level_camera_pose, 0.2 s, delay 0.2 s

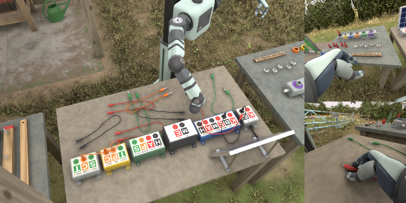R 276 1228 917, -29 70 65, 91 -1 41, 16, tips 14 19 105, 13 59 105, 6 36 62, -8 34 55. L 747 987 1446, -31 84 -44, -82 0 57, 14, tips 13 -20 104, 13 -58 105, 6 -37 62, -9 -34 55. Base. Camera 1238, 0 81 58, 100 0 0
R569807479471570565591499541016t500500500i500500500m500500500r500500500 L687747612469584456418500557014t500500500i500500500m500500500r500500500 B500500500

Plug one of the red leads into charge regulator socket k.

R569808479471570565591499541000t498507500i500493500m500500499r500500499 L687747611469584456418500557014m499500500
